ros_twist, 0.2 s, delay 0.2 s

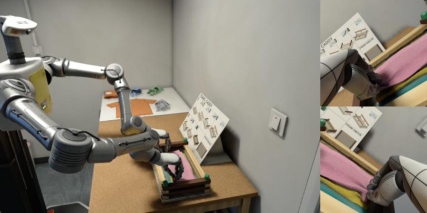R 707 -307 83, 27 0 -96, 96 0 27, 1, tips 16 37 135, 23 54 135, 6 54 137, -11 52 132. L 703 -107 83, 26 0 -97, -97 0 -26, 1, tips 16 -36 135, 27 -50 135, 8 -56 138, -11 -51 132. Base. Camera 492 -1099 771, 17 90 -39, 98 -20 -2

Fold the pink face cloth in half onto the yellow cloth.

right_twist: {linear: {x: 0.000, y: 0.000, z: 0.000}, angular: {x: 0.00, y: 0.00, z: 0.00}}
right_gripper: {position: 0.000}
right_thumb: {thumb_x: 0.000, thumb_y: 0.000, thumb_z: 0.000}
right_index: {index_x: 0.000, index_y: 0.000, index_z: 0.000}
right_middle: {middle_x: 0.000, middle_y: 0.000, middle_z: 0.000}
right_ring: {ring_x: 0.000, ring_y: 0.000, ring_z: 0.000}
left_twist: {linear: {x: 0.003, y: -0.003, z: -0.001}, angular: {x: 0.00, y: 0.00, z: 0.00}}
left_gripper: {position: 0.000}
left_thumb: {thumb_x: 0.000, thumb_y: 0.000, thumb_z: 0.000}
left_index: {index_x: 0.000, index_y: 0.000, index_z: 0.000}
left_middle: {middle_x: 0.000, middle_y: 0.000, middle_z: 0.000}
left_ring: {ring_x: 0.000, ring_y: 0.000, ring_z: 0.000}
cmd_vel: {linear: {x: 0.000, y: 0.000}, angular: {z: 0.00}}
